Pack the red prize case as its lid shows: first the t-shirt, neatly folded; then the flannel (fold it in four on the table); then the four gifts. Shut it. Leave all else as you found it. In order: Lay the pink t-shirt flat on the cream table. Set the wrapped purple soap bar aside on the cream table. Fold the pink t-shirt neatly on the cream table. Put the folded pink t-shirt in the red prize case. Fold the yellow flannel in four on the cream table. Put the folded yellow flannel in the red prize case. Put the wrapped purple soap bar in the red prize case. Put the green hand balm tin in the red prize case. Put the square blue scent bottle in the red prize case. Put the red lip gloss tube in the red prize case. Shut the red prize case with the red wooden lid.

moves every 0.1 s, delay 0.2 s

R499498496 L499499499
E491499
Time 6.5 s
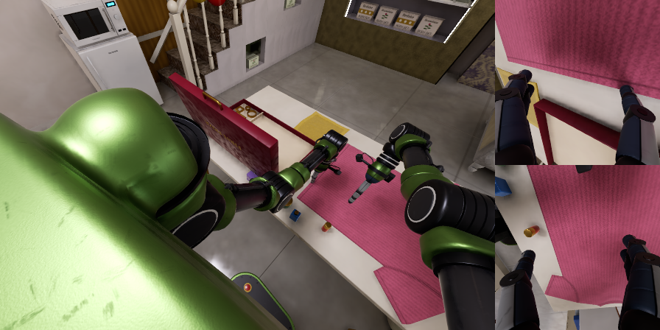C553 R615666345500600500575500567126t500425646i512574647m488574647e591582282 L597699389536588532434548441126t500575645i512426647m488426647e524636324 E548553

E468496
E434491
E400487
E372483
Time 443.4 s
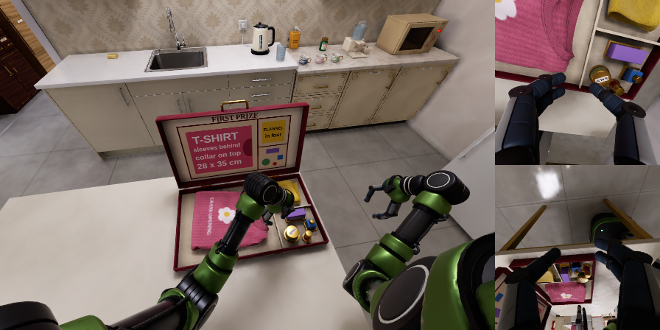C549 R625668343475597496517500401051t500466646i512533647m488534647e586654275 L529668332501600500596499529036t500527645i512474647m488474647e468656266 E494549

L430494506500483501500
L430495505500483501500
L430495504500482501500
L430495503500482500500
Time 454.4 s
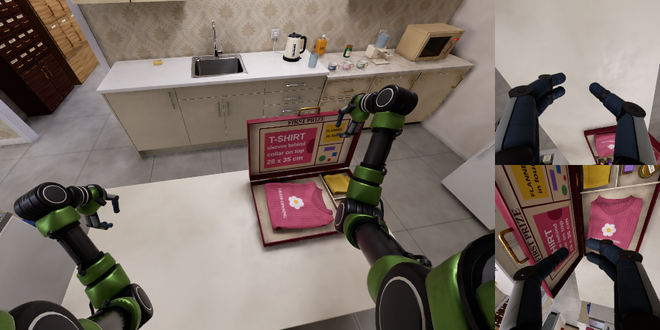C549 R596621405488595528515529405026t500478645i512521647m488521646e584633313 L384662330500600500520500598036t500527645i512474647m488474647e428657261 E494549

R481486541506501498500
R482491540506501498500
R484495539505500498500
R484497537505500498500
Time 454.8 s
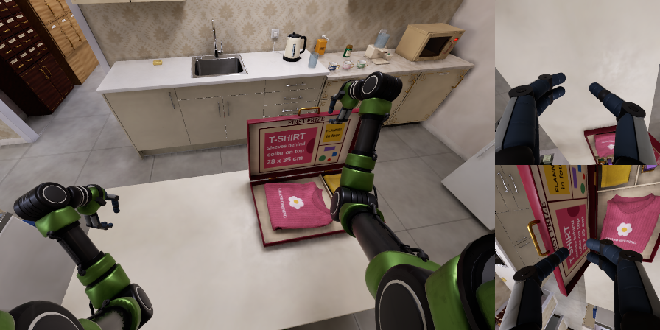C549 R590616418491594534515535407026t500478645i512521647m488521646e580627319 L384662330500600500520500598036t500527645i512474647m488474647e428657261 E494549

R486498535
R487498533504501499500
R488498531
R489498529
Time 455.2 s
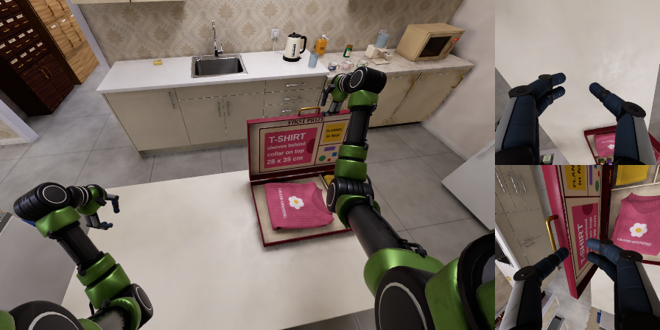C549 R585615430492592538515538409026t500478645i512521647m488521646e577622324 L384662330500600500520500598036t500527645i512474647m488474647e428657261 E494549

R489499527502500499500
R491499524
R492500522
R493501520
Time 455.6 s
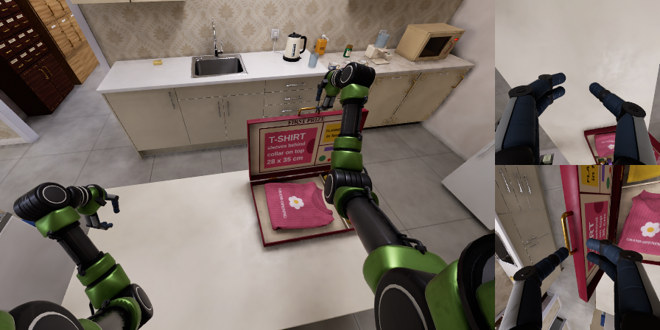C549 R582615439493592540515540410026t500478645i512521647m488521646e575616328 L384662330500600500520500598036t500527645i512474647m488474647e428657260 E494549

R495502517
R496504514
R497505511
R498506508
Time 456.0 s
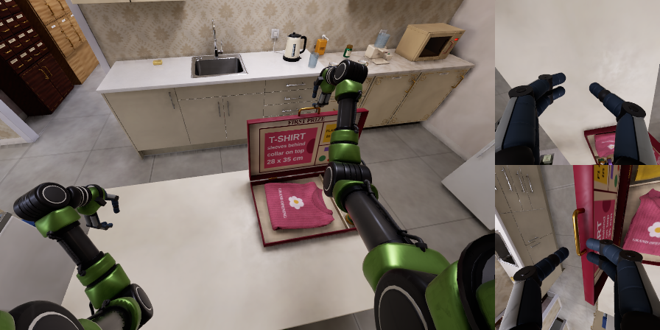C549 R580615446494591540516541410026t500478645i512521647m488521646e574611331 L384662330500600500520500598036t500527645i512474647m488474647e428657260 E494549

R499505504
R499504501
R500501500
R500500499
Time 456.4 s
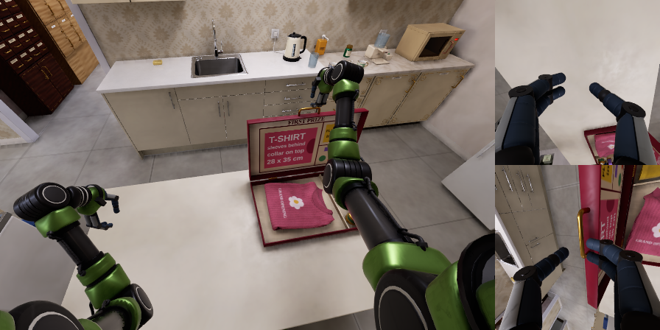C549 R579617449494591540515541410026t500478645i512521647m488521646e573609332 L384662330500600500520500598036t500527645i512474647m488474647e428657260 E494549

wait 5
R501499498
hold
hold
R501502497
R501505497
R502509497
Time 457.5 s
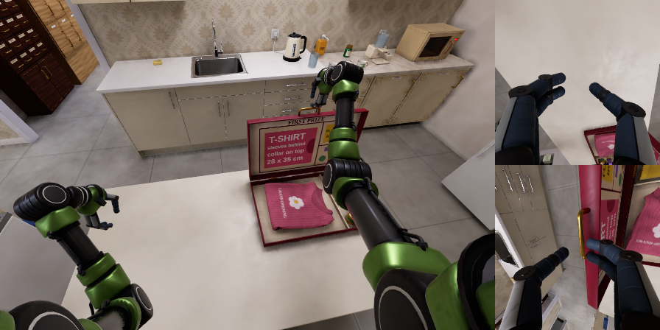C549 R579618449494591540515541410026t500478645i512521647m488521646e573609332 L384662330500600500520500598036t500527645i512474647m488474647e428657260 E494549

R502510497
R502511498
R502511498
R502510498
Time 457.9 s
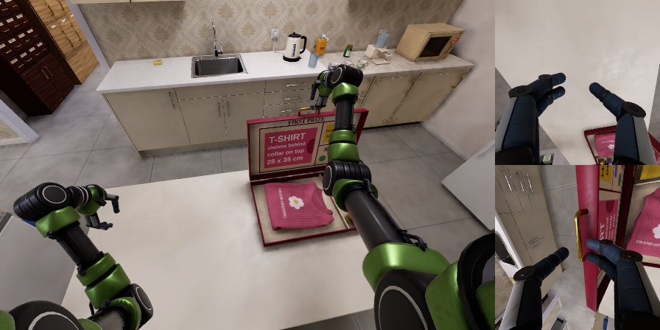C549 R580620448494591540515541410026t500478645i512521647m488521646e573611331 L384662330500600500520500598036t500527645i512474647m488474647e428657260 E494549

R501511498
R501511499
R500511500
R500511501
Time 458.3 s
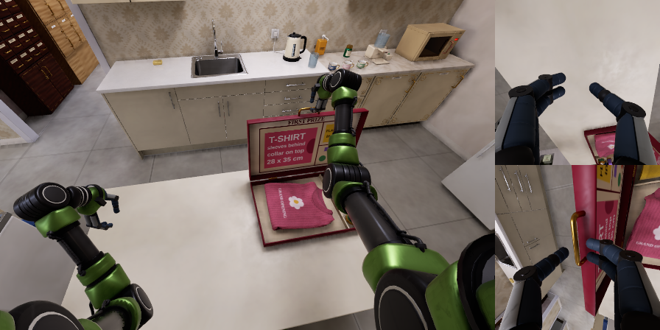C549 R580624448494591540515541410026t500478645i512521647m488521646e573612331 L384662330500600500520500598036t500527645i512474647m488474647e428657260 E494549

R500511502
R499511503
R499511504
R499510505
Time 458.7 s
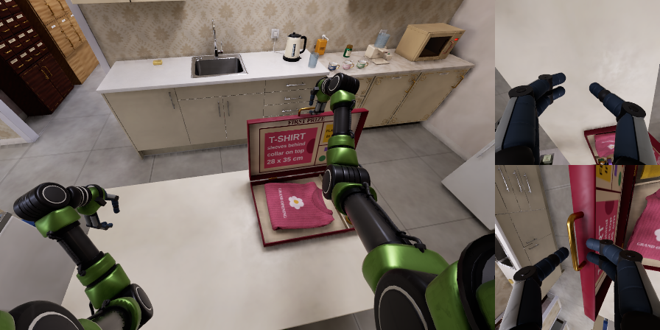C549 R580627449494591540515541410026t500478645i512521647m488521646e573613330 L384662330500600500520500598036t500527645i512474647m488474647e428657260 E494549

R499510505
R499507504
hold
hold
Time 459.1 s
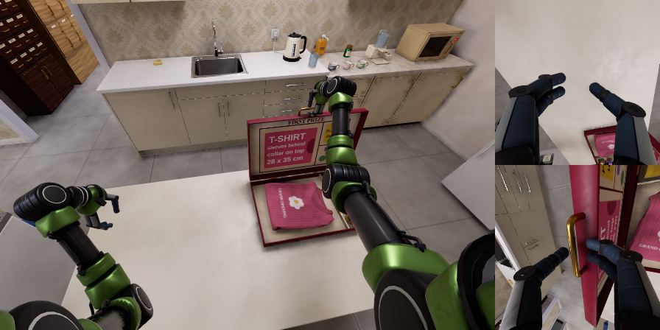C549 R580631451494591540515541410026t500478645i512521647m488521646e573613330 L384662330500600500520500598036t500527645i512474647m488474647e428657260 E494549

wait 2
Rt500505500i500495500m500495500
R500500499
Rt500505500i500495500
R500501499t500505500i500495500m500495500
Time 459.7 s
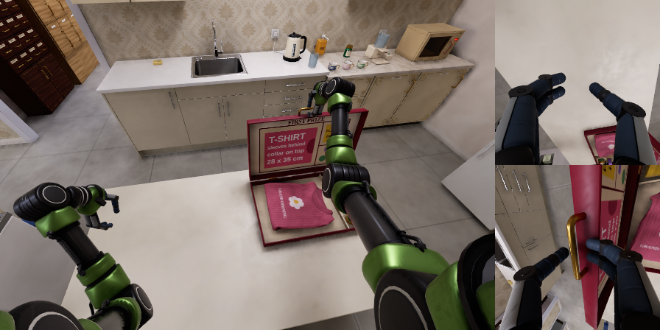C549 R580632451494591540515541410022t500480645i512520647m488519647e573612331 L384662330500600500520500598036t500527645i512474647m488474647e428657260 E494549

Rt500505500i500495500m500495500
Rt500503500i500495500m500495500
Rt500499500i500495500m500495500
Ri500495500m500495500
